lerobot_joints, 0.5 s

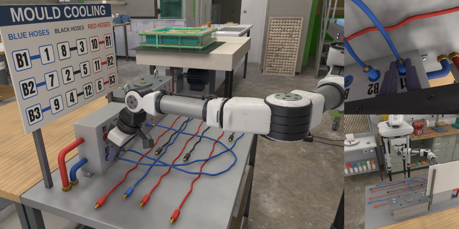R joints -69 90 92 79 -84 -60 -12, 871 292 54, 48 0 -88, 0 100 1, 14. Torso joints 585. Base. Camera 425 891 489, 35 -85 -38, -93 -38 -2
{"j1.pos": -68.6, "j2.pos": 90.0, "j3.pos": 92.5, "j4.pos": 79.0, "j5.pos": -84.4, "j6.pos": -59.5, "j7.pos": -12.0, "grip.pos": 13, "t1.pos": 584.9, "forward.pos": 0.0, "left.pos": 0.0, "turn_left.pos": 0.0}

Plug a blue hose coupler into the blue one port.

{"j1.pos": -66.0, "j2.pos": 89.4, "j3.pos": 92.1, "j4.pos": 75.3, "j5.pos": -84.2, "j6.pos": -58.9, "j7.pos": -10.7, "grip.pos": 0, "t1.pos": 584.9, "forward.pos": 0.0, "left.pos": 0.0, "turn_left.pos": 0.0}
